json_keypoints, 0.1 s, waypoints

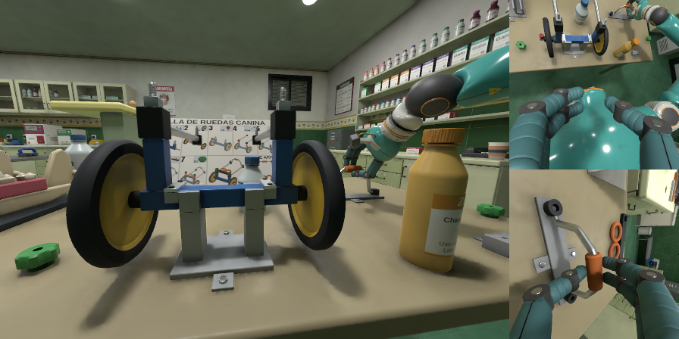R 648 -367 1006, 76 0 -65, 65 -1 76, 17, tips 0 -17 145, 12 17 146, -12 17 146. L 182 81 1334, 33 -39 -86, -22 -92 33, 26, tips 0 22 145, 12 -21 146, -12 -21 146. Base. Head -8 9. Camera 199 -13 1075, 98 -14 -15, -14 -99 0
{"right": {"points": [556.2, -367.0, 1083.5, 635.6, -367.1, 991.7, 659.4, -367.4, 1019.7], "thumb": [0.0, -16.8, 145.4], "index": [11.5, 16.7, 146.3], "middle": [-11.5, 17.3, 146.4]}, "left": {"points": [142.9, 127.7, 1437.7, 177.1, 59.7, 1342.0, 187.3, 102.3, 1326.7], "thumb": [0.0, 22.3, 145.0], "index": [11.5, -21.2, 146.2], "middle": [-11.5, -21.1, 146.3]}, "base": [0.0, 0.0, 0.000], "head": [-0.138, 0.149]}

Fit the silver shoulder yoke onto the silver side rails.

{"right": {"points": [556.3, -367.1, 1087.3, 641.0, -367.3, 1001.7, 654.3, -367.5, 1017.3], "thumb": [0.0, 5.1, 135.0], "index": [11.5, -1.5, 139.3], "middle": [-11.5, 2.3, 140.4]}, "left": {"points": [142.4, 126.8, 1437.9, 176.7, 59.1, 1342.1, 186.9, 102.0, 1326.8], "thumb": [0.0, 22.5, 144.9], "index": [11.5, -21.0, 146.1], "middle": [-11.5, -21.0, 146.2]}, "base": [0.1, -0.2, -0.001]}
